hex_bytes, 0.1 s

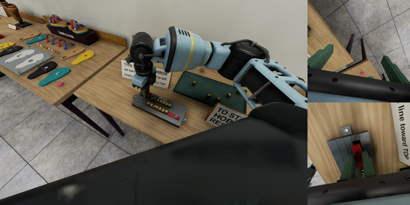R -38 378 318, -1 100 0, 48 0 88, 17. L -363 125 135, 0 100 0, -95 0 -30, 110. Base. Head -17 56. Camera 438, 0 83 56, 100 0 0

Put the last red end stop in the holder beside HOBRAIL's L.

80380481B800800800FF2800800800800800800000800800800800800
